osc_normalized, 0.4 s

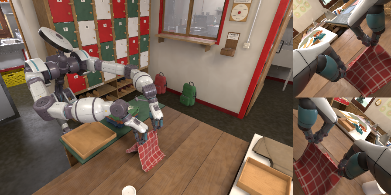R 1028 -13 172, 3 1 -100, 94 34 3, 0, tips 21 44 154, 30 63 155, 5 61 155. L 1024 138 173, 3 -1 -100, -95 30 -3, 0, tips 21 -48 153, 29 -64 155, 6 -60 154. Base. Camera 1525 -550 902, -56 66 -51, 76 65 2

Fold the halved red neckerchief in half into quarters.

[-0.072, -0.098, 0.288, 0.002, -0.006, -0.001, 1.00, 0.000, 0.000, 0.000, 0.000, 0.000, 0.000, 0.000, 0.000, 0.000, -0.074, -0.095, 0.286, 0.000, 0.000, 0.000, 1.00, 0.000, 0.000, 0.000, 0.000, 0.000, 0.000, 0.000, 0.000, 0.000, 0.000, 0.000, 0.000]
